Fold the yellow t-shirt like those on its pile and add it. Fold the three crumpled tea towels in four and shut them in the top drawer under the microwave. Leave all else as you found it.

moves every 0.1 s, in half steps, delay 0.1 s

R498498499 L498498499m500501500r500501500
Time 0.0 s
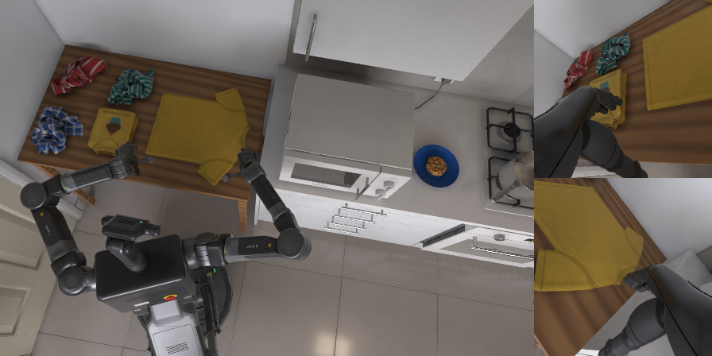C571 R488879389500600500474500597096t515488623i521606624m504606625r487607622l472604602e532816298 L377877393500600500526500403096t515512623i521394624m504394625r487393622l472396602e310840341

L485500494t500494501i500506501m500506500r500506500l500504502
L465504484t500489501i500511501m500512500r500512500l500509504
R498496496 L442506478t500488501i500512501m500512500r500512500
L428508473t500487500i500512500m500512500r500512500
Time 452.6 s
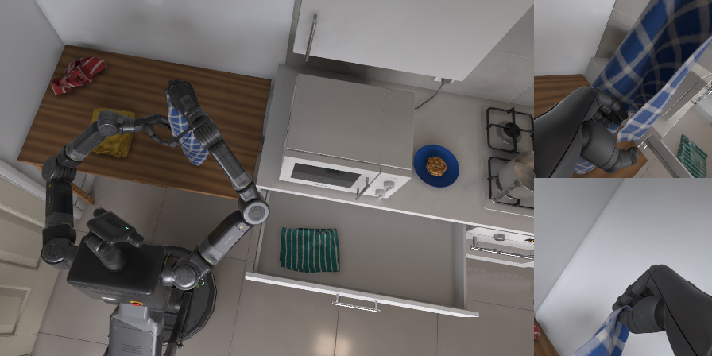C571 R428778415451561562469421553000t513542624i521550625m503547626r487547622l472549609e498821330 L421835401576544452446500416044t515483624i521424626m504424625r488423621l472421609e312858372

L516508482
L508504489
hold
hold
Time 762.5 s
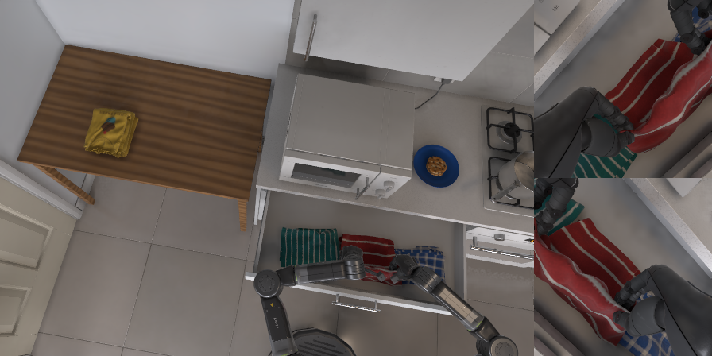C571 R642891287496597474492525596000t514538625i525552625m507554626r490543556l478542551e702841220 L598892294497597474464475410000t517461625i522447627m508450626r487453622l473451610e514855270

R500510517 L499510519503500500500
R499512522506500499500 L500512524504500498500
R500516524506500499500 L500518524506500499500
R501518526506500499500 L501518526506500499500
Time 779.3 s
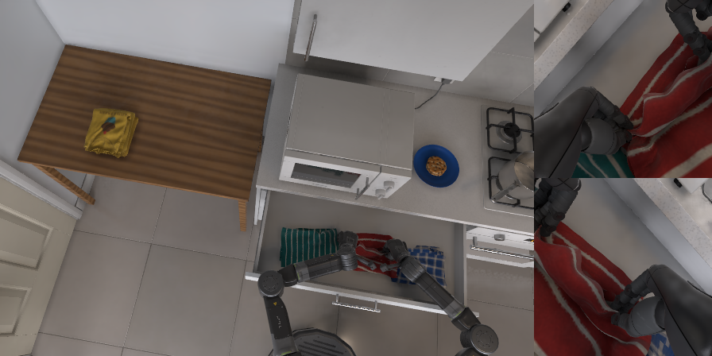C571 R644914310499600496492504600000t515534626i525549625m507550627r490543556l478542551e695854226 L601914316499600496463496407000t514457624i522445627m504455623r487453621l473451609e517865269

R501502496
L500500497
hold
hold
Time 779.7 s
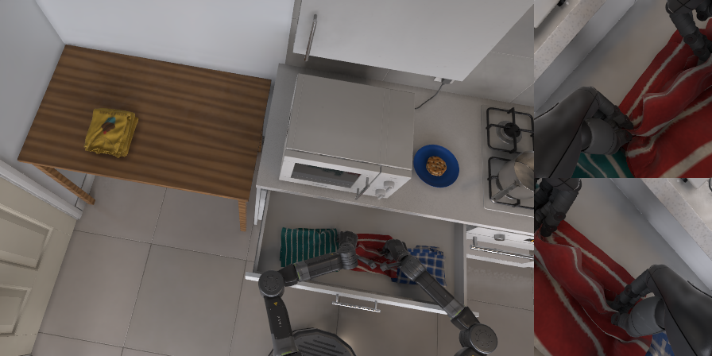C571 R643915309499600493492507599000t515534626i525549625m507550627r490543556l478542551e695854226 L601915316499600493464493407000t514457624i522445627m504455623r487453621l473451609e517866269

hold
hold
R501500498492500501500t505540480i494485492m497482488l500500501 L500500500492500501500t505467482i497524489m501503498r500498501l499498501
R501500498484500501500t502520492i499504500m499498495r500500503 L500500500485500504500t503487493i499506497m500492501r499487502l497491502
R502500501482500501500t500492499i499520501m500520500r501497505l501499504 L502498501482500504500t501514500i499485500m499472505r499476502l498475501
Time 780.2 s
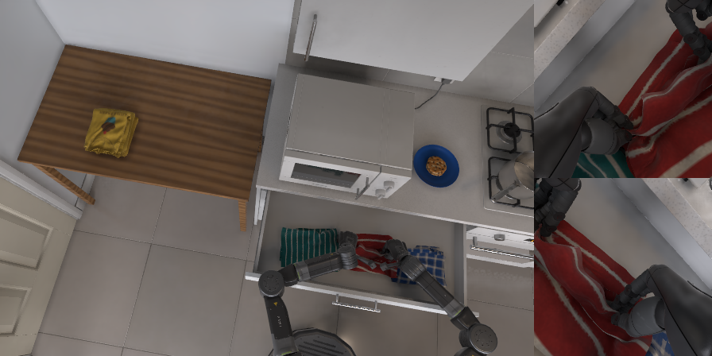C571 R644915309498600491492509599000t515534626i525549625m507551627r490543556l478542551e695854227 L601915316499600491463491407000t514457624i522445627m504454623r487452621l472451609e518866269

R501498498482500501500t500479499i499525500m499524499r500498509l501496506 L502498501480500503500t501525501i499478499m499472502r499474501l500473500
R500498497480500503500t500475500i499520499m499522499l501497507e478494516 L500498500480500503500t501532501i499478498m500479500r501484499l502481499
R498496496480500503500t500485500i499516499m500512499r500500504 L500498500482500501500t500519500i499483497m500485498r501491498l502491499
R500496497486500502500t500496500i500506500r500500502 L498498499486500502500t500507500i499488498m500490499r501496499l501496499
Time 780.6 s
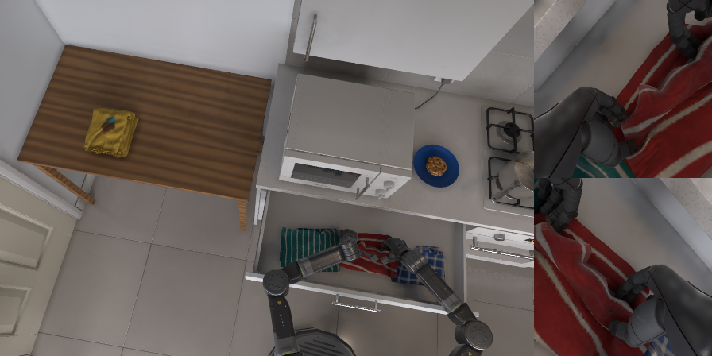C571 R644915309497597478492522597038t515519625i524572626m506573625r490540564l479539557e691853230 L601915316496597477464478409036t515478625i521427626m504427626r486426623l471424610e522865270

R498494496492500501500 L500496497489500502500i499491499
R500496493492500501500t500501500 L498496496492500501500t500499500
R500494493492500501500 L496496495492500501500i500497500m501500500
R500494493492500501500 L496496495493500502500t500491499i501502501r500501500l500501500
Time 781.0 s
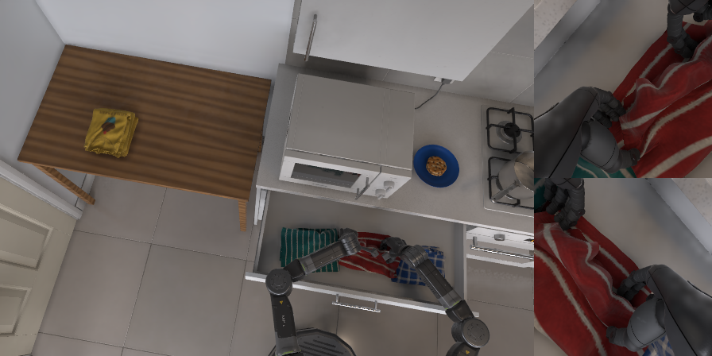C571 R644915308495595469491530595048t515515624i524578625m507578625r490540566l479539559e688853232 L601915315495595469464469412053t515485625i520417624m504417625r487422622l472420609e524864271

R500496493493500500500 L498496493494500501500t501482497i500509501m500504500
R500496493497500500500i500499500 L497496490t502472493i500516500m500507499
R500494490503500500500 L495496489503500500500t502475493i500516499m500508499r500502500l500502500
R501494488507500500500 L497496488506500499500t499517503i501497501m500501501r500499500l500499500
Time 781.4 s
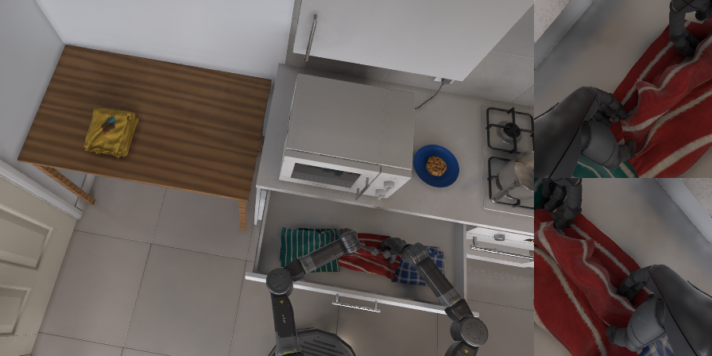C571 R644914307495593465491535593047t515516624i524578626m507578625r490540566l479539559e687853232 L600914314495594465464466413030t516467622i521425624m504421624r487423622l472421609e524864271

R501496488508500499500 L497496488507498500500
R500498490507500498500 L497496490506500499500i500491501e488494499
R499498492507500498500 L499498492508500499500
R500498493513500499500 L498498493514500498500
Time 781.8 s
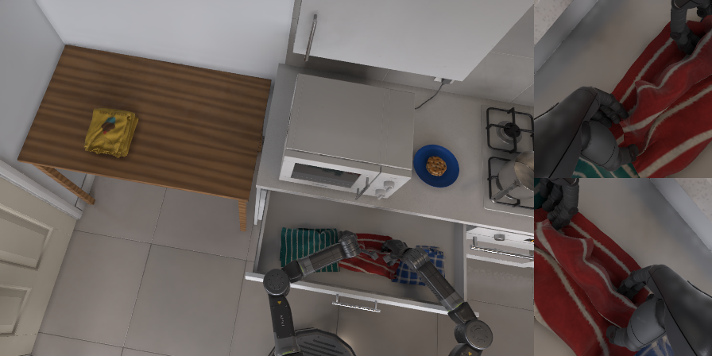C571 R644914305496595469491530595047t515516624i524578626m507578625r490540566l479539559e691852230 L600914312495595469464470412044t515482624i521423625m504422625r487422622l472420609e522864270

R500500490518500499500 L499500492518500496500
R500502490521500498500 L499500492520500497500
R499502492521500495500 L499504492521500498500
R500504493521500495500 L498504493521500498500
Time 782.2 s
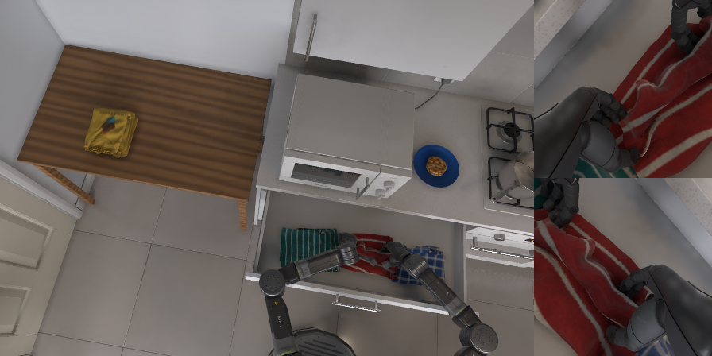C571 R644914304497598480492519598047t515516624i524578626m507578625r490540566l479539559e695852227 L600914311497598480464481409047t515484625i521422625m504422625r487422622l472420609e518864270

R499504494520500497500e515500486 L499504494520500497500
R499504494518500499500 L499504494520500497500
R499502494518500499500 L499504494518500496500
R499502494511500498500 L499504494511500498500
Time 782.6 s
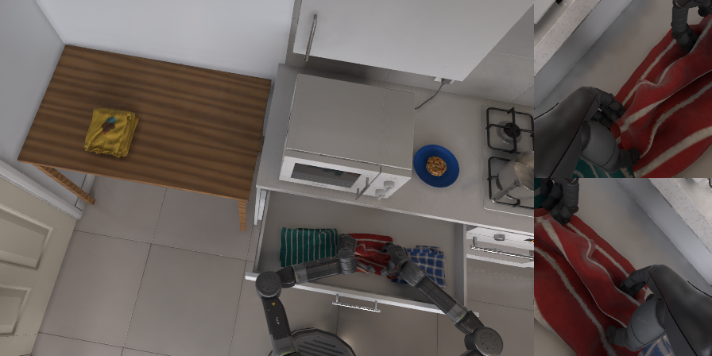C571 R644915304499600495492505600047t515516624i524578626m507578625r490540566l479539559e699852223 L599915311499600495464495407047t515484625i521422625m504422625r487422622l472420609e514866268

R500500497
hold
hold
hold
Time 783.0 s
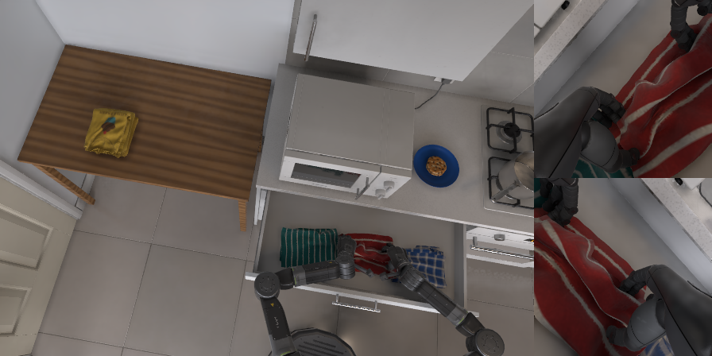C571 R644916304500600500492500600047t515516624i524578626m507578625r490540566l479539559e700853222 L599916311500600500464500407047t515484625i521422625m504422625r487422622l472420609e513867268

hold
R500498500502500501500t500495500i500505500m500504500 L500498500t500504500i500496500m500496500r500496500l500496500
R500500503500502503500t500490500i500510500m500510500 L500500503500498497500t500511499i500490500m500490500r500490500l500490500
R502500504t500485500i500515500m500515500 L502500504t500518499i500485500m500486500r500485500l501490499
R500498503499502502500t500484500i500516500m500516500 L499500504500496497500t500522498i500485500m500485500r500485500l501491498
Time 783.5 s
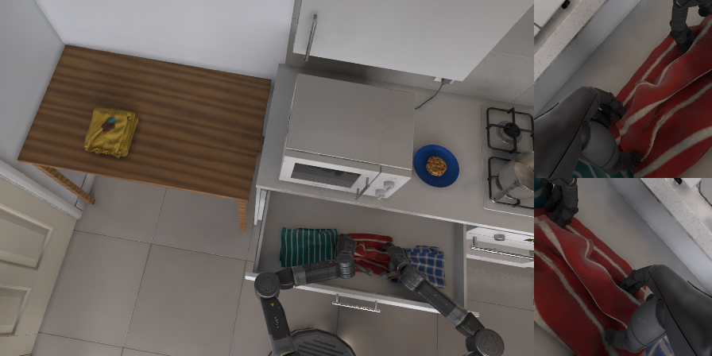C571 R644916304499600500493500600061t515509624i524585626m507585625r490540566l479539559e700854222 L600916311501600500464500407060t515491624i521416625m504416625r487415622l472412609e513867268

R499498504502502501500 L500498503t500519498l500492497
R499498504502504501500 L499498504t500506500l499493497
R501498506t500498500 L501498506500498500500t500497501l499496498
R502496507500502500500 L501498506500496500500t500493502
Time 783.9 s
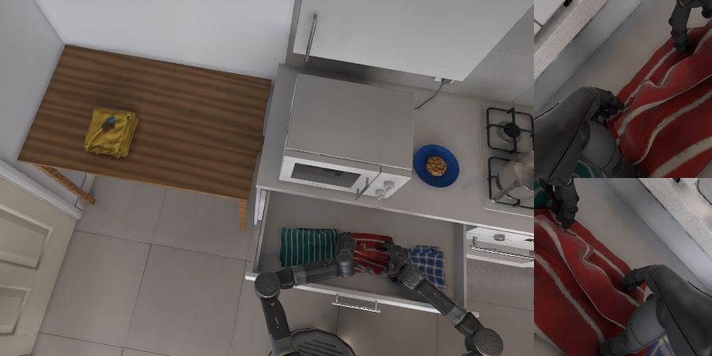C571 R644916305498600500495500600087t515495624i524598626m507598625r490540566l479539559e699854223 L600917313501600499466500406091t515510623i521403625m504403625r487403622l473405607e514867268

R502498507499502502500 L501498506501496498500l499497499
R501498506499504502500 L501498506
R500498507 L501498506498498499500
R499496509502504501500 L501498506498496499500
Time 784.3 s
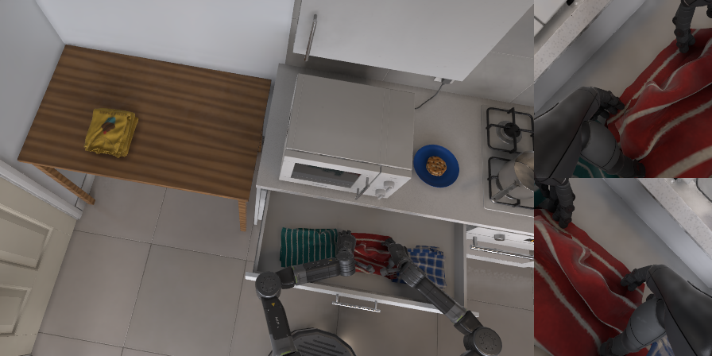C571 R644916307497600499497501600088t515495624i524598626m507598625r490540566l479539559e699854223 L600917314502600500468500405086t515504625i521403625m504403625r487403622l472403606e514867268

R500496510 L501498508
R501498508 L501498508501498498500
R502498504500502500500
R500498500
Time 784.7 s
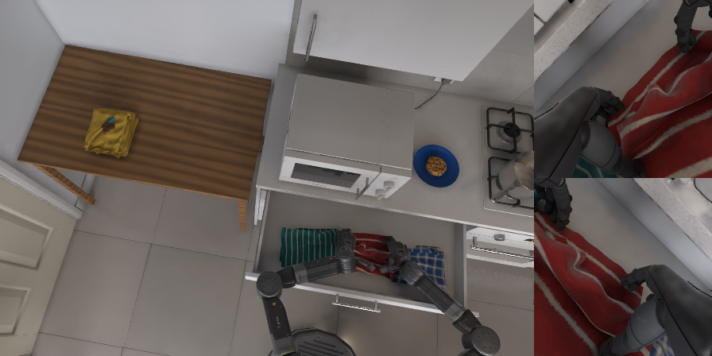C571 R645916309497600500498500600088t515495624i524598626m507598625r490540566l479539559e698855224 L600917316503600499470500405085t515504625i521403625m504403625r487403622l472402606e515868268

hold
hold
R498494493508498499500t500502500i500498500m500497500 L500494493507502500500t500499500i500503500m500503500r500502500l500502501
R497492490515496496500t500508500i500492500m500491500 L501492488516504499500t500493500i500508500m500508500r500507500l500507503
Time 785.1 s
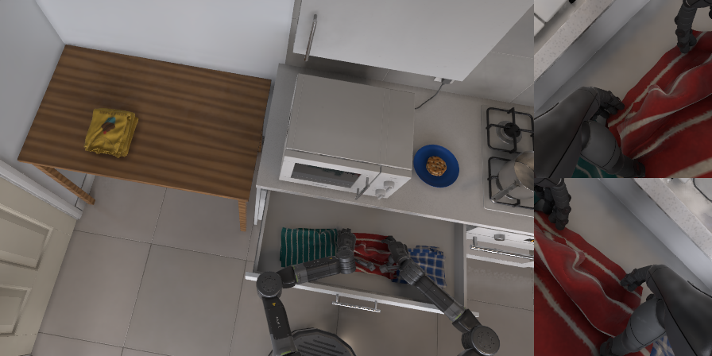C571 R645916309497600500499500600088t515495624i524598626m507598625r490540566l479539559e697855225 L600917316503600500470501405085t515504625i521403625m504403625r487403622l472402606e515868268

R499492487515498496500t500511500i500489500m500488500e514498488 L501492486516506499500t500489500i500512500m500512500r500511500l500511503
R498494489512498497500t500511500i500490500m500488500 L499494487513506499500t500490500i500512500m500512500r500511500l500511502
R498496489508498499500t500511500i500489500m500488500 L498496489509506501500t500490500i500512500m500512500r500511500l500511501
R498500489504498498500t500511500i500489500m500489500 L498500489506506502500t500490500i500511500m500511500r500511500l500506500e493496500
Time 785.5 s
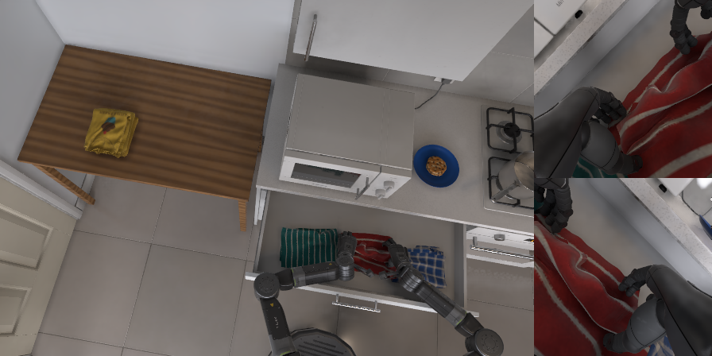C571 R644915308499599510497490599063t515507625i524586626m507585625r490540566l479539559e700855222 L601915314504599510466510406062t515493625i521417625m504416625r487415622l472415609e513868267

R498498489504498498500t500510500i500490500m500495500 L498498489504504501500t500491500i500505500m500505500r500505500l500505500
R498498489504498498500t500502500i500495500m500496500 L497498490503504500500t500501500i500501500m500501500r500506500l500505500
R498498489504498498500t500502500i500498500 L498498489503506502500t501488498i500508499m500505499r500508500l500509500
R498498489t500502500i500497500 L498500489503506502500t502473494i500517497m500510498r500508499
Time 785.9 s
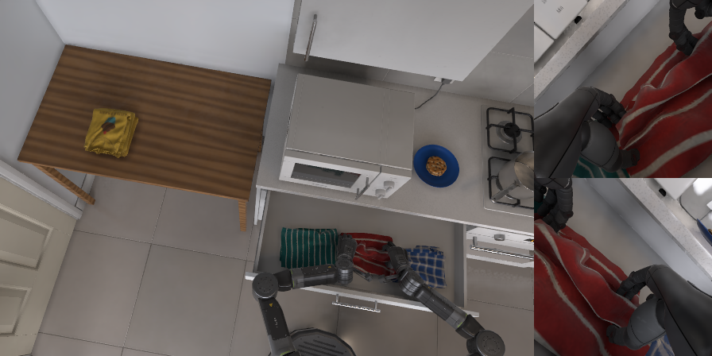C571 R644915306500599513495487599045t515516625i524576626m507576625r490540566l479539559e701855221 L600916312503599512463513408047t515486625i521424625m504424625r487424622l472423609e511868267

R500498490501498498500t501512498i499492499m499494499r500500498l500501499 L498498489504504501500t503462488i499522494m500513496r500506499l500506500
R500498490504496498500t501522495i499487497m499489497r500500497l501500497 L497498490503504500500t502475492i499516496m500511498r500507500l500507500
R500498490t501518496i499490498 L499498492503506502500t500494499i500507499m500507500r500509500l500508500
R499500492504498498500t500507499m500495499r500500497l501501497 L499498492503506502500t500504503i500504501r500508500l500508500
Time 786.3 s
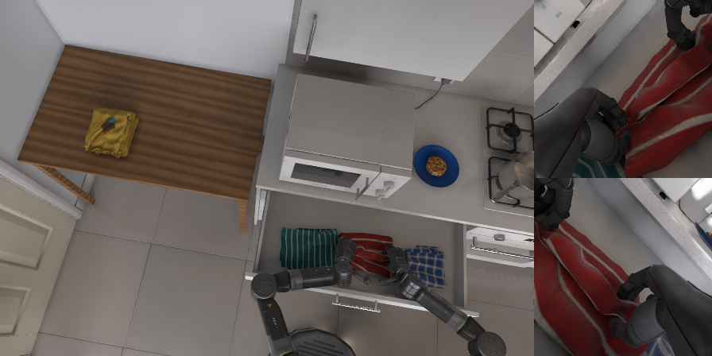C571 R644915304501599515493485599020t516531622i523565624m506568623r490540564l479539557e703856220 L600916311503599515459515410005t517458619i520440623m504437623r487434622l472432609e510868267

R499500494t500497502i500499501m500499502r500500497l501500497 L500498493504504501500t499505503m500503501r500507500l500507500
R501500496501498498500t499494502l500500498 L498500496502504501500t499505502r500506500l500506500
R500500497496498499500r500500497l500500498 L498500499496504502500t499504501i500502500m500502501r500505500l500505500
R500500500489500502500i500499500m500499500r500501498l500501499 L499500502489502502500t499504501i501501501
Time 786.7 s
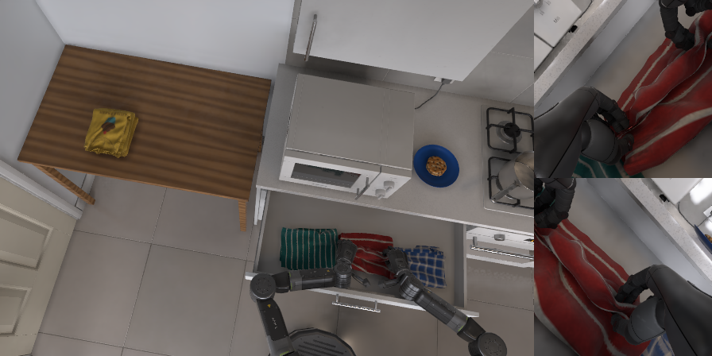C571 R644916303502599516492484598018t516531623i523563625m506565625r490540561l479539554e703856219 L600916310502599516456516412008t516465622i520443624m504440624r487443622l472441609e509868266

R499500502484500501500t500498501r500501499l500501500 L502502501484502501500t500504501i501500501r500502500l500502500
R500502500483500503500t500498501r500501501l500500502 L502504501483502503500r500502500l500502500
R500504500483500503500t500498501i501500501r500500502e488486513 L500504500483502503500m500500501
R502504501486500502500r500500503l500500502 L500504500485502504500t500501501
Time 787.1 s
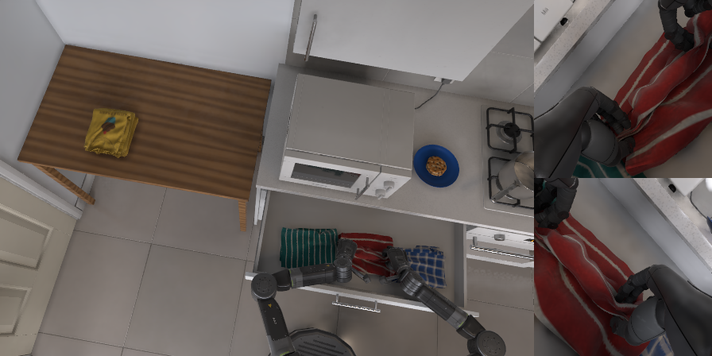C571 R644916303501600506492495600020t515528624i523563625m506564624r490541560l479540555e702855221 L600916310501600506455506411011t516469623i521444625m504443624r487446622l472444610e510867267

R500502500490500500500l500500502 L499504502r500501500
Rm501500501r500500502 Ll500501500
Rl501499502 Li500500501m500500501r500502500
Ri500499500r500499502 Ll500501500
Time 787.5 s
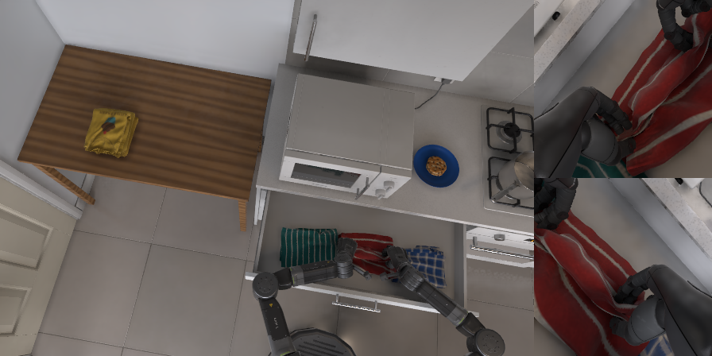C571 R644916303500600500492500600021t515528624i524563625m506565625r490541563l478540557e700853222 L600917310500600501454501411011t515470624i521444625m504444624r487448622l472446610e512866268

Li500499501m500499501r500501500
R500502500500500500500t500493501i500507501m500507501 L498504499498498499500t499509502i500488503m499487503r499488503l497489502
R500502503t500481501i500521501m500520501r500500501l500500501 L498504499498496499500t499527502i500467504m499468504r499467504l496472501
R501502506500502500500t500474500i500527501m500524500r500500502 Lt500535500i500456501m500457501r499455501l499460497
R500500507t500479499i500527499m500521499l500500501 L498502499500496500500t501533496i500461497r501466499l501468494
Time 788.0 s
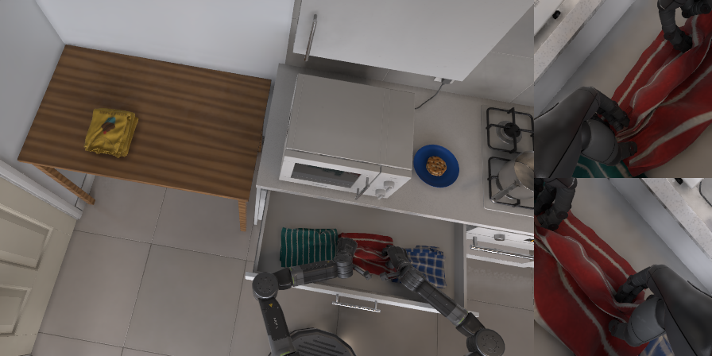C571 R644917304500600500492500600035t515521625i524569626m507572626r490540565l479539558e700853223 L600917310501600500455500411032t514480626i521435628m504431628r486435625l469434612e512866268

R501500506i500520498l500500501 L498504499499496502500t501525494i500468492m501480496
R501498506500502500500i500514497 L498502499499496502500t501517495i500480493m500486497r501489497l503492496
Rm499502500 L498500499500496500500t500511496m500489497l502493496
R499496504500502503500i500499500m499502500 Li500504501l501493496
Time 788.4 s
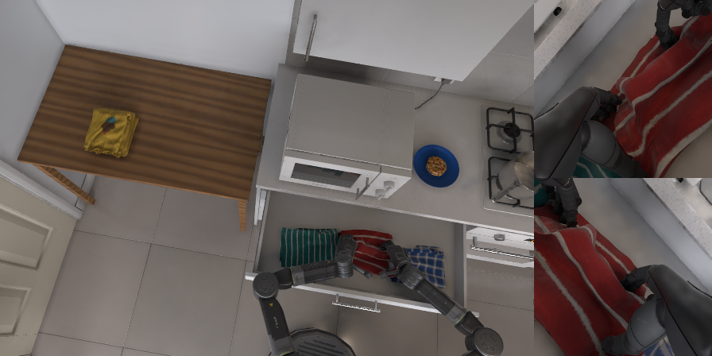C571 R644917305500600500493500600080t515500624i524599625m507592625r490540566l479539560e699853223 L600917310500600499457500410096t516514622i521389622m504397625r487400624l472404607e512867268

R499498504i500494501 L501498498501496498500t499498501i500508504m500499500r500500499l499496498
R501498506500502500500i500493502 L501498498500496500500t499483505i500513505m500508502r500506500l499500500
R500498503500502500500i500496501 L501498498500496500500t500475506i500513504m500511502
R500496503 Lt500479505i500511503m500511501
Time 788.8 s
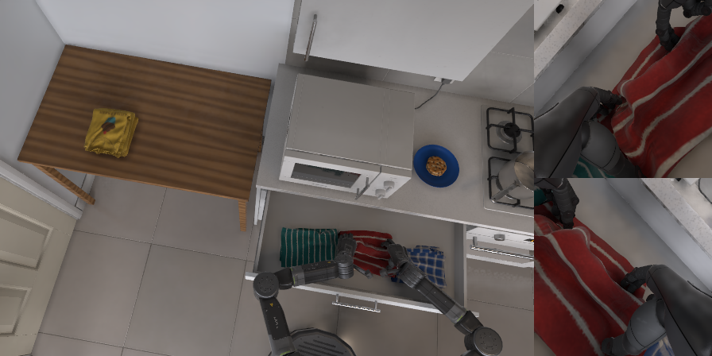C571 R644917307499600500495500600080t515499624i524596625m506594625r490540566l479539560e699854224 L600917310501600500459500409096t515515622i521394624m504393624r487398622l473401605e512867268

R500498503 L498498499500496500500t500490502i500506501r500504500l499501500e502494501
R500498503500502500500 Lt500498500i500502500r500504500l499501500
R500498503 L500502500500496500500t500502499i500499499r500504500
R499498502502502501500 L500502500t500504499
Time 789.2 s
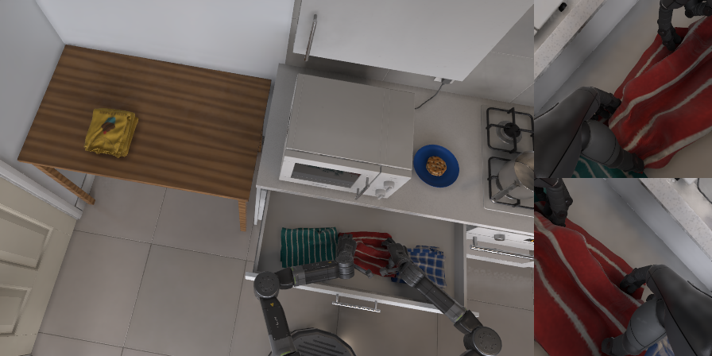C571 R645917307498600500496500600079t515499624i524594625m506594625r490540566l479539560e698853224 L600917310501600500461500408079t515498626i521404627m504403625r487404622l473406607e513866268

L498500499501496498500r500502500l499498499
R500498500499502502500 L498500499r500502500
L498500499500496500500t501502500
R500498500500502500500 L500500500498496499500
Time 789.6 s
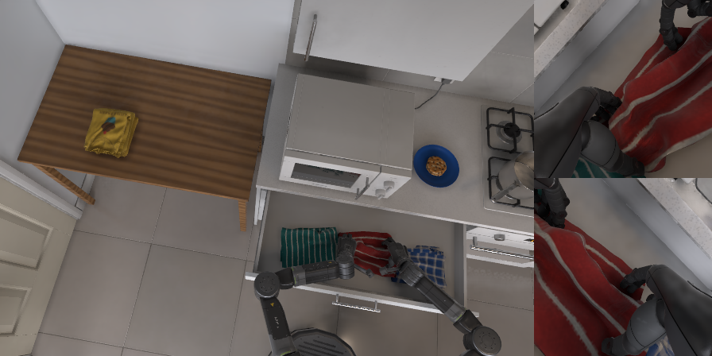C571 R645917308498600500497500600079t515499624i524594625m506594625r490540566l479539560e698854224 L600917311502600500464500407084t514502625i521403626m504403625r487407622l473409608e513866268

Li500499500
L498500499500496500500
L498498499t500500499
L500498500500498500500
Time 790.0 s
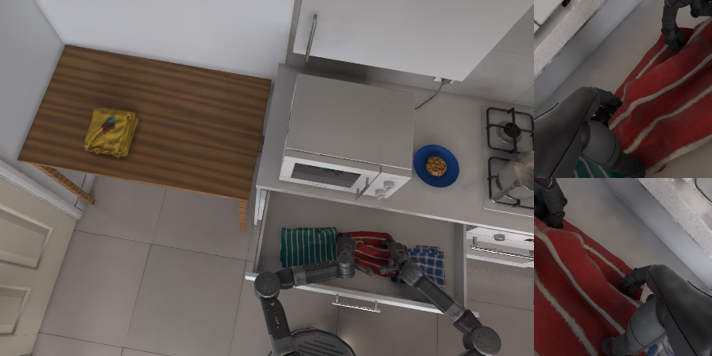C571 R645917308498600500498500600079t515499624i524594625m506594625r490540566l479539560e698854224 L600917311502600499466500406086t515504625i521402626m504403625r487407622l473409608e513867268

R500498500 L500498500501498498500
L498500499501496498500l499497499
R498498499500502503500 Li500501500r500501500l500498499
L498498499498496499500
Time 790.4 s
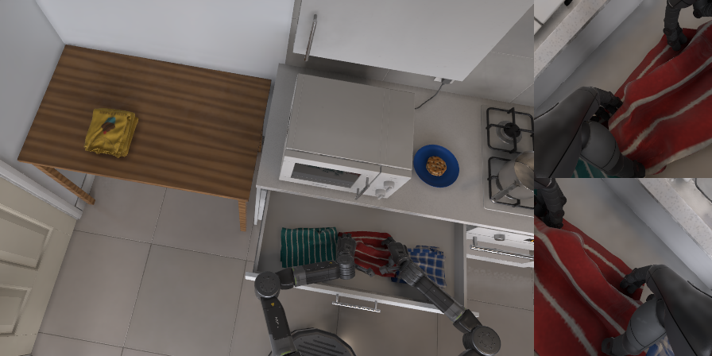C571 R645917308498600500498500600079t515499624i524594625m506594625r490540566l479539560e698854225 L600917311503600500468501405086t514504624i521402626m504403625r487407622l473409608e513867268

R501498498 L500498500
Lm499501500r500501500
L500498500500498500500l499497499
L498498499500496500500t501499500
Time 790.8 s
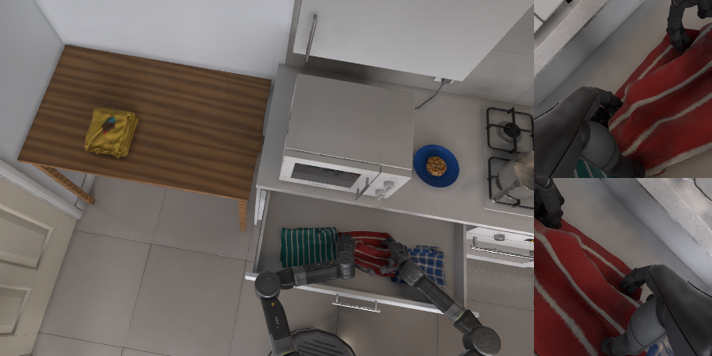C571 R645917308496600500499500600079t515499624i524594625m506594625r490540566l479539560e698854224 L600917311503600499469500405086t514504624i521403626m504404625r488408622l474410609e514867268

hold
Lm500501500
Li500501500
Lr500501500l499499500
R498496499t500502500i500498500m500498500 Lt500499500
R500486500t500509501i500496501m500497500r500500499l500500499 L500486500r500499500l499498499
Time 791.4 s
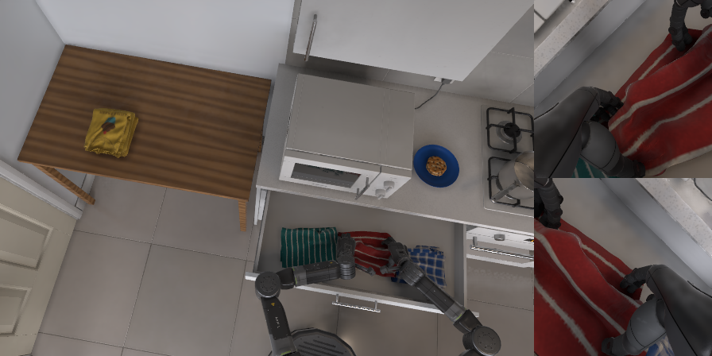C571 R645917308496600500499500600079t515499624i524594625m506594625r490540566l479539560e698854224 L600917311503600499471500404084t515503624i521404626m504404625r488409622l473409608e514867268

R500472500t500518501i500492501m500492500r500500497l500500497 L500474503t500500501m500499500r500496500l500496498
R500462500t500499500i500499500m500499500r499500500l501500500 L500462503t500501500i500499499r500494500l500494498
R500456497t500494499i500502499r500500501l500500501 L502458501i500499500r500495500l500496499
R498452496t500491499e500472500 L500452500l500498499
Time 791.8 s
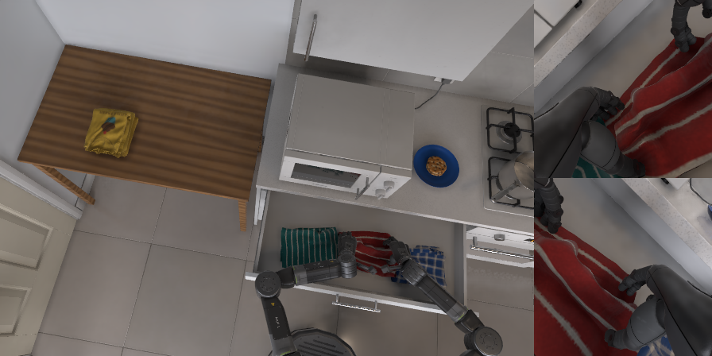C571 R645912309496600500499500600066t515508625i524589626m506590626r490540565l479539558e698852224 L600912312503600499471500404085t515503625i521403625m504404625r488405622l472403606e514865268

R500454497 L500454500
R500472497 L498472499
L500488500
hold
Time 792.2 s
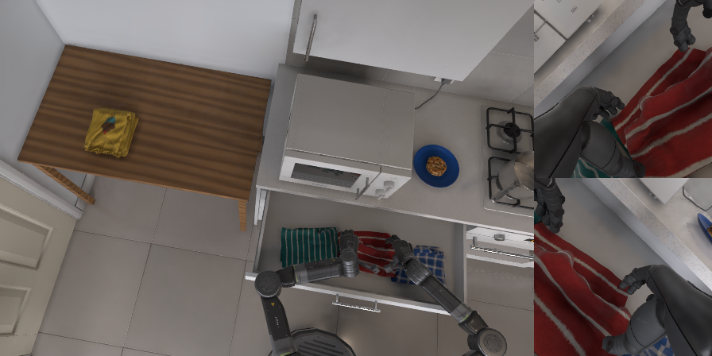C571 R645905308496600500499500600074t515502624i524592625m506591625r490540566l478539559e698847224 L600905312503600499471500404086t515504624i521403626m504403625r487403622l472402606e514862269

R498498499
L500498497
R499490494497500500500t500507500i500494500m500495500 L496490495497500500500t500494500i500504500m500505500r500504500l500514504
R501478488493500500500t500512500i500489500m500489500 L490478493493500502500t500488500i500510500m500511500r500510500
R502464484487498501500t500513500i500487500m500488500 L484464491488502503500t500487500i500511499m500512500r500511500l500512502
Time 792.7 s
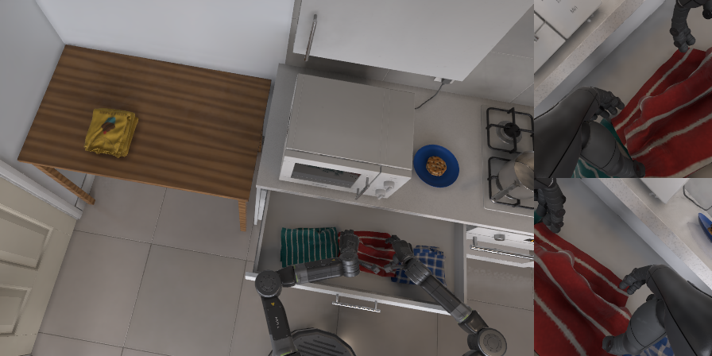C571 R645904308496600499499501600072t515503624i524591625m506591625r490540566l478539559e698847224 L600905312503600498471499404083t515502624i521404626m504404625r487404622l472406607e514861269

R501454481483498500500t500504500i500498500m500499499 L479454487482502504500t500488500i500510499m500512500r500511500l500506500
R501446478478498499500t501515499i499493500m500494499r500500498l501500498 L476446485479502505500t500495500i500510500m500505500r500510500
R503442475477498501500t500502500i500497500m500497500r499500500l501500500 L475442484478504506500t500496500i500506500m500505500r500505500l500502500
R504438474477498501500t500510499i500493499m500493499r500500499l500500499 L472438484478504506500t500497500i500505500m500504500r500504500
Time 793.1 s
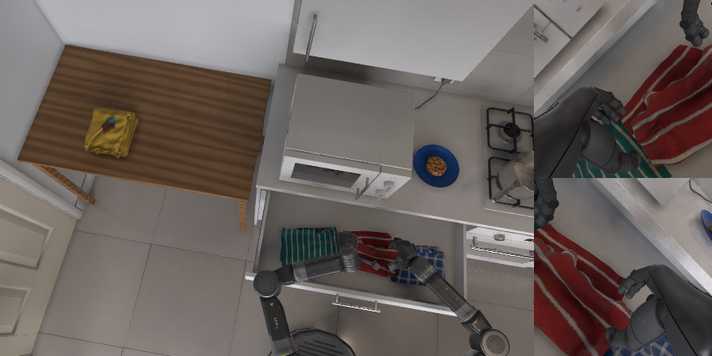C571 R645896304496599488498512599050t515516624i524581625m506582625r490540566l479539559e698843224 L596896309500599487470488405055t515488624i521418625m504419625r488418622l472419609e513857269

R506436475477498501500t499495500i501500500m500499500r500500501l500500501 L472436484478504506500t500498500i500501500m500501500
R509436474476496502500i500501500e486468505 L472434484478504503500t501487499i500507500m500503500
R510436475479496505500e489468502 L472434484479504502500t500498500i500501500m500501500e498466499
R510440475482496504500 L472440484480504500500t501488498i500507499m500505499e498466499
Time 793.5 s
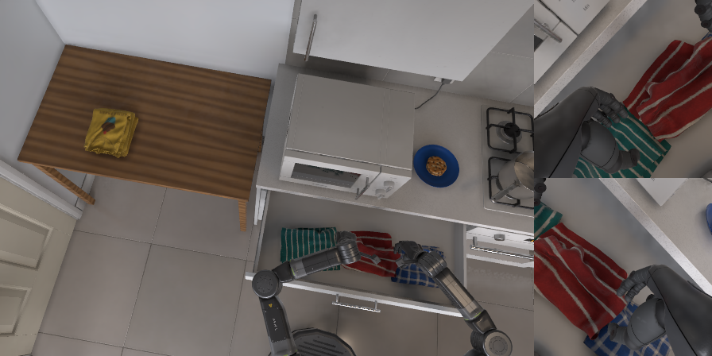C571 R646883299496596471496528596043t515518624i524577625m506577625r490540566l479539559e696836225 L590883306496596472468472409047t515483624i521423625m504421625r488422622l472420609e513850270

R511442478482496504500 L473442486482504501500t499505500i500497500m500499500
R511450481483496503500 L475450490483504503500m500499500
R511456485486496502500 L480456493486504502500t499507501
R508468489489496502500 L486468492490502500500
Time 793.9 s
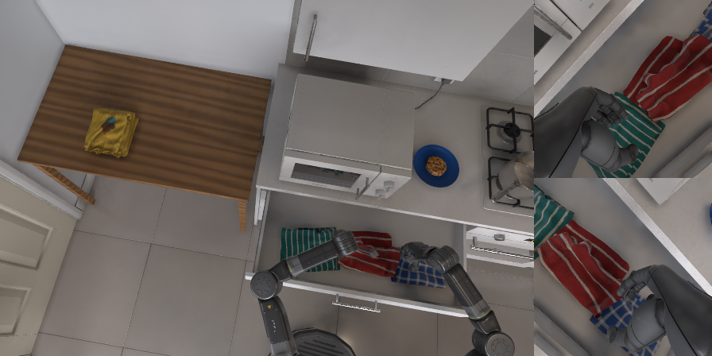C571 R649872294494591459492540591046t514516624i524577625m506577625r490540566l479539559e694831225 L585872303494591459466460415043t515481624i521424625m504423625r488422622l472420609e512844269

R503482492
L498494496
hold
hold
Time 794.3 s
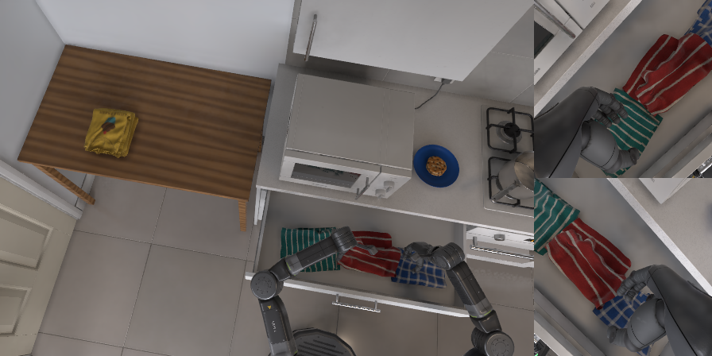C571 R649868293494589455490545589046t514516624i524577625m506577625r490540566l479539559e693830225 L583868302494589455465456417047t515484624i521422625m504422625r488422622l472420609e512843269

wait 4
R499504502503502500500t501498500i500503500m500503500 L506504495t500499500r500503500l500503500
R498510506506502499500 L512510494503500500500t501490499i500504500m500502500
R497520508506502499500i500502500 L517518490507500498500t500497500i500502500
R495524511508502499500 L520524490508500496500t501493499i500504500
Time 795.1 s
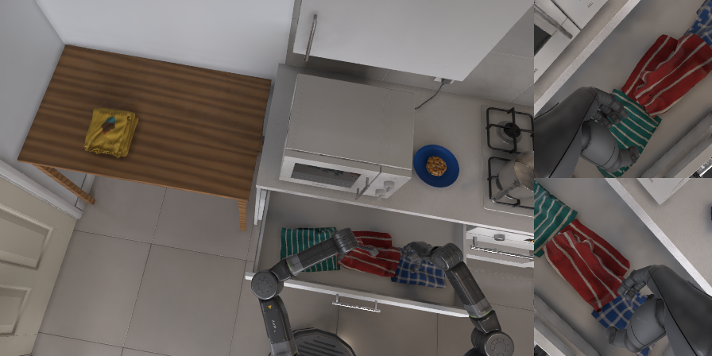C571 R649869294494590457491543590050t515515624i524580625m506580625r490540566l479539559e693830225 L584869302494590456465457417041t515479624i521424625m504423625r488424622l472422609e513843269

R492530514511502498500 L524532488509500494500t500503500i500501500m500501500
R491534516512502497500e502512501 L528536486512500494500
R490542517514502498500e503516502 L529540484512500494500
R490544517515502496500e503520502 L529544484512500494500
